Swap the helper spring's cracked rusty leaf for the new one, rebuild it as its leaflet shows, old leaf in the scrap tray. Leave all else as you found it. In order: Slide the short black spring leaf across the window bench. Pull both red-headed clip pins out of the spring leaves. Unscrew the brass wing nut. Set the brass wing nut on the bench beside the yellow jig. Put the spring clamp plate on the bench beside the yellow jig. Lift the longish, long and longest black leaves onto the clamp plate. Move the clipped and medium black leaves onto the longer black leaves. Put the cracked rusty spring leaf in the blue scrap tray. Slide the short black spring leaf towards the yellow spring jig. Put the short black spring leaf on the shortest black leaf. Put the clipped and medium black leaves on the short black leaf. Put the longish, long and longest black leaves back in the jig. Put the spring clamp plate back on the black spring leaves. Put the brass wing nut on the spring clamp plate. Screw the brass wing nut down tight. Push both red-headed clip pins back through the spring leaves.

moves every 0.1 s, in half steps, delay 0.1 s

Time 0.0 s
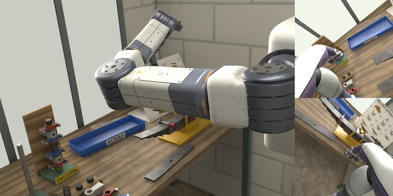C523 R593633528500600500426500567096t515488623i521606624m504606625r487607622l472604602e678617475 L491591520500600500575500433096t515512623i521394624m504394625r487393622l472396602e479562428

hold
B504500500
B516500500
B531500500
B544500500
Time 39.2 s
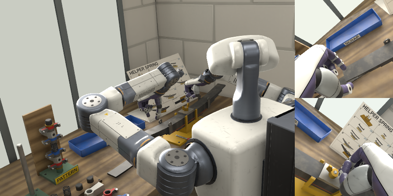C523 R539656613481598509427480565000t524547583i517553626m506544577r490540571l477538565e634642555 L493643552500600500575500433017t515476624i515430625m506457574r490460566l479461560e449603481

Rt497497498i500495498r500501495
R500514500t498498498l501501497
R500530500i501496499
R501540502i500497499
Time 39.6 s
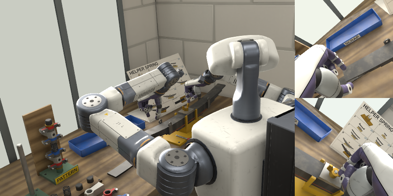C523 R539658613481598509427480565000t521545580i517549624m506544574r490541566l478539559e634643555 L493643552500600500575500433017t515476624i515430625m506457574r490460566l479461560e449603481

R501540502i500497499
R500532500
R502524499i500499500
R508512514
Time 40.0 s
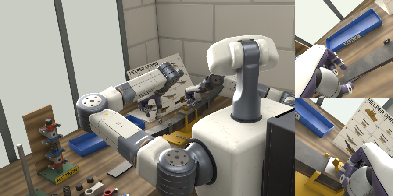C523 R539665613481598509427480565000t521545580i518546624m506544574r490541566l478539559e635646554 L493643552500600500575500433017t515476624i515430625m506457574r490460566l479461560e449603481

R513504534
R502500544i500502501
R483500543
R463498532i500502501
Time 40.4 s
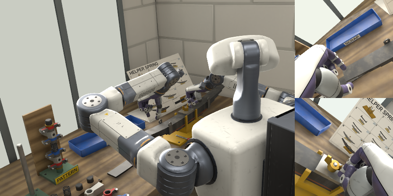C523 R539666621481598509427480565000t521544580i518545624m506544574r490541566l478539559e631646555 L493643552500600500575500433017t515476624i515430625m506457574r490460566l479461560e449603481

R451500517
R450500492i499504501
R456500470i499504501
R474498454i499503501
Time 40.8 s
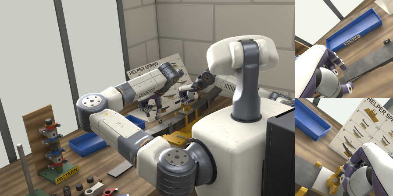C523 R530666620481598509427480566000t521544580i517548624m506544574r490541566l478539559e624647558 L493643552500600500575500433017t515476624i515430625m506457574r490460566l479461560e449603481

R492500447
R516500453i500497499e539494489
R536500465i500498500e548492486
R548500486
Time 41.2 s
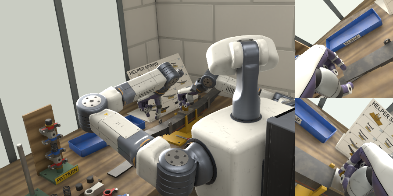C523 R532666611481598509427480565000t521544580i516552626m506544574r490541566l478539559e630646556 L493643552500600500575500433017t515476624i515430625m506457574r490460566l479461560e449602481

R552500506
R545500528i501495499
R530500544i501495499
R510500552
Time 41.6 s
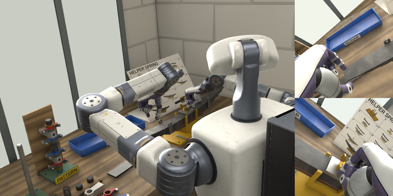C523 R540666615481598509427480565000t521544580i518547624m506544574r490541566l478539559e635645554 L493643552500600500575500433017t515476624i515430625m506457574r490460566l479461560e449602481

R486500553
R466500539i499500500
R452500521
R448500494
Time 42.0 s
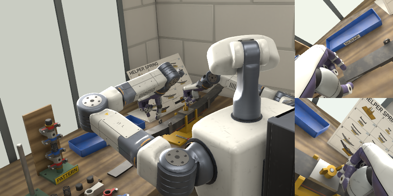C523 R535665623481598509427480565000t521544580i518544623m506544574r490541566l478539559e626646557 L493643552500600500575500433017t515476624i515430625m506457574r490460566l479461560e449602481

R453500473i499502501
R471500458i499503501
R490500448i499503501
R513500452
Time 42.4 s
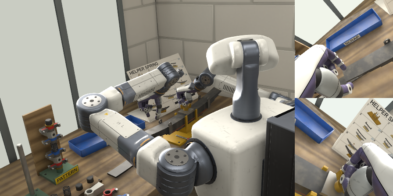C523 R529666616481598509427480565000t521544580i517549625m506544574r490541566l478539559e625647557 L493643552500600500575500433017t515476624i515430625m506457574r490460566l479461560e449602481

R534500461
R547498482
R552500501i500497499e544486487
R544500524i500496499
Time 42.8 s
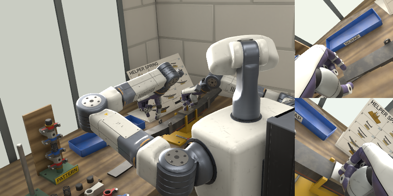C523 R536665611481598509427480565000t521544580i517551626m506544574r490541566l478539559e634646554 L493643552500600500575500433017t515476624i515430625m506457574r490460566l479461560e449603481

R532500543i500496499
R510498552i500497499
R489498554
R468500538
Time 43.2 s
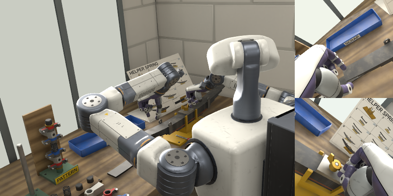C523 R539665620481598509427480565000t521544580i518544623m506544574r490541566l478539559e632645555 L494643552500600500575500433017t515476624i515430625m506457574r490460566l479461560e449602481

R453502523i499503501
R450500498
R453500478i499504501
R469498458
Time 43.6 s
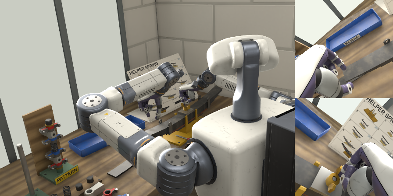C523 R530665621481598509427480566000t521544580i517547624m506544574r490541566l478539559e624646558 L493643552500600500575500433017t515476624i515430625m506457574r490460566l479461560e449602481

R486500447i499503501
R510500449
R530500461
R546498480
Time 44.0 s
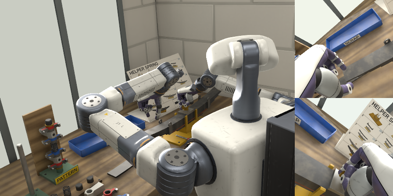C523 R531665612481598509427480565000t521544580i516552626m506544574r490541566l478539559e629647556 L493643552500600500575500433017t515476624i515430625m506457574r490460566l479461560e449603481

R551500499
R547500522i500497499
R535500540i500496499
R513500551e488488509
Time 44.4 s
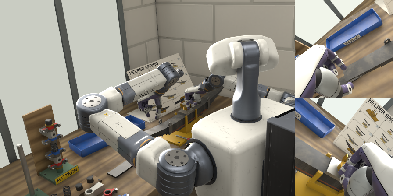C523 R540665614481598509427480565000t521544580i517549625m506544574r490541566l478539559e635646554 L493643552500600500575500433017t515476624i515430625m506457574r490460566l479461560e449603481

R493500554i500498499e469494514
R470498544e453498518
R454500524i500501500
R449500501i499501501
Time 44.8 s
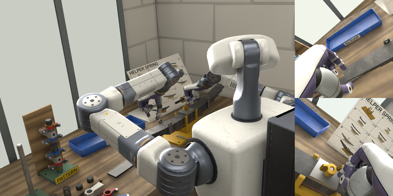C523 R536665623481598509427480565000t521544580i518544623m506544574r490541566l478539559e627645557 L493643552500600500575500433017t515476624i515430625m506457574r490460566l479461560e449602481

R452500480
R466500462i499503501
R483500451i499505502
R508500448
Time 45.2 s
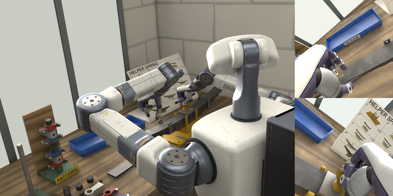C523 R529665617481598509427480566000t521544580i517549625m506544574r490541566l478539559e625646557 L493643552500600500575500433017t515476624i515430625m506457574r490460566l479461560e449602481

R528498455
R544500476i500498499
R550500496i500497499
R546500519i500495499
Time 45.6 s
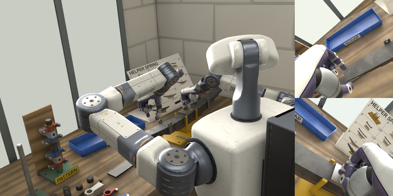C523 R536665611481598509427480565000t521544580i517549625m506544574r490541566l478539559e634646554 L493643552500600500575500433017t515476624i515430625m506457574r490460566l479461560e449602481

R536498537
R517500549
R498500555i500498499
R472500545
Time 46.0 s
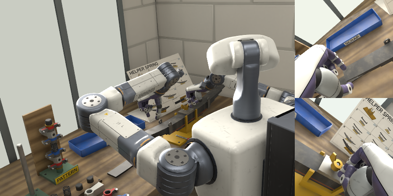C523 R540665619481598509427480565000t521544580i518544623m506544574r490541566l478539559e632645555 L493643552500600500575500433017t515476624i515430625m506457574r490460566l479461560e449602481

R456500530
R450500504
R455498483i500501501
R471498464
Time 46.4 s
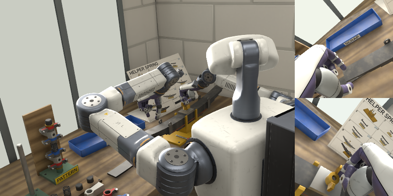C523 R531665621481598509427480565000t521544580i518545623m506544574r490541566l478539559e624646558 L493643552500600500575500433017t515476624i515430625m506457574r490460566l479461560e449602481

R490498457e516498496
R500500468i500502501
hold
R494498502
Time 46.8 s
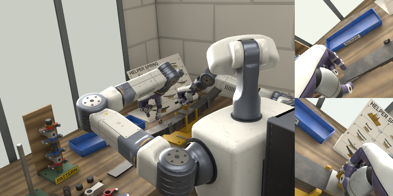C523 R529664615481598509427480565000t521544580i518548625m506544574r490541566l478539559e626646557 L493643552500600500575500433017t515476624i515430625m506457574r490460566l479461560e449602481

R489492511
R491474510
R501454504
R522450500
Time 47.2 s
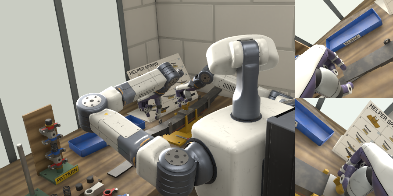C523 R528659617481598509427480565000t521544580i518548624m506544574r490541566l478539559e623644558 L493643552500600500575500433017t515476624i515430625m506457574r490460566l479461560e449602481

R540456499
R536472499
hold
R502498499
